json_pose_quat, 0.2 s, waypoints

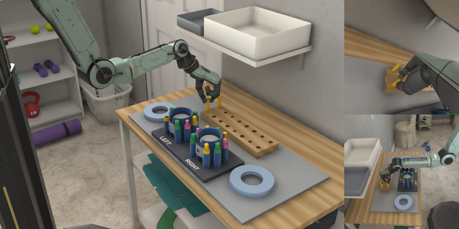R 620 239 108, 0 0 -100, 99 -11 0, 0, tips 20 43 148, 22 71 150, 8 52 84, -14 48 75. Base. Camera 259 -1115 857, 13 85 -51, 98 -17 -4
{"arm": {"position": [0.620, 0.239, 0.108], "rotation": [0.002, -0.745, -0.667, 0.000], "gripper": 0.000, "thumb": [0.020, 0.043, 0.148], "index": [0.022, 0.071, 0.150], "middle": [0.008, 0.052, 0.084], "ring": [-0.014, 0.048, 0.075]}, "base": [0.000, 0.000, 0.000]}

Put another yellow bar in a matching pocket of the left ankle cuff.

{"arm": {"position": [0.621, 0.239, 0.126], "thumb": [0.021, 0.054, 0.145], "index": [0.024, 0.060, 0.147], "middle": [0.008, 0.052, 0.080], "ring": [-0.014, 0.048, 0.073]}}
